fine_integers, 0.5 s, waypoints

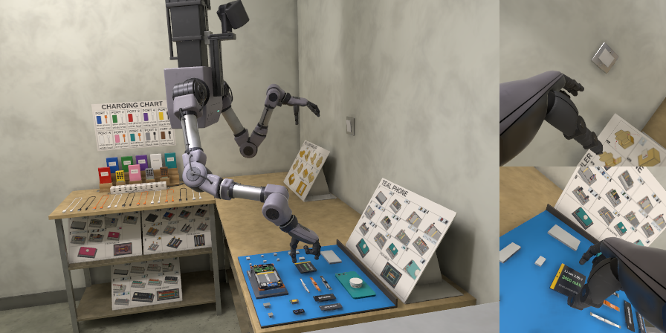R 498 -468 54, 0 0 -100, 96 28 0, 43, tips 15 7 125, 24 85 125, 5 43 74, -11 40 66, -27 38 59. L 480 345 445, 35 24 -91, -93 1 -35, 96, tips 15 12 123, 26 -105 124, 5 -106 125, -16 -106 122, -40 -102 103. Base. Camera 554 -1721 665, -18 96 -22, 98 17 -5
49810,-46795,5428,-18800,-25104,2,4264,1524,680,12466,2400,8546,12546,500,4342,7414,-1130,4005,6625,-2704,3757,5909,48025,34522,44451,-19479,18862,-1167,9600,1501,1200,12308,2592,-10545,12443,500,-10622,12529,-1612,-10634,12168,-3973,-10203,10318,0,0,0

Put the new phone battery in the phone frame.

49793,-46523,2518,-18725,-25196,4,4224,1522,656,12466,2389,8584,12546,500,4341,7445,-1133,4011,6589,-2706,3759,5942,48009,34531,44435,-19482,18873,-1174,9600,1500,1194,12310,2592,-10540,12445,500,-10616,12531,-1612,-10633,12168,-3972,-10201,10319,-2,-1,4
